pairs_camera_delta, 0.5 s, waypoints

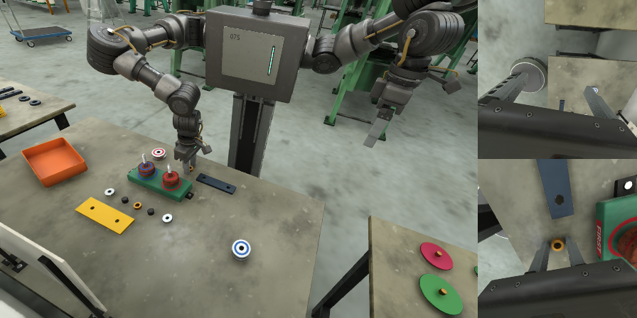R -183 33 858, -10 75 65, -39 57 -72, 33. L 325 -70 551, -10 75 65, -54 51 -67, 110. Base. Camera 612, 10 -75 -65

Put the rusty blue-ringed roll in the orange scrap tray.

R: position x=+1 y=-17 z=-15 rotation rx=-0.2 ry=+0.4 rz=+0.4 grip=+40 | L: position x=+0 y=+1 z=+0 | base forward=+0 left=+0 turn_left=+0.0
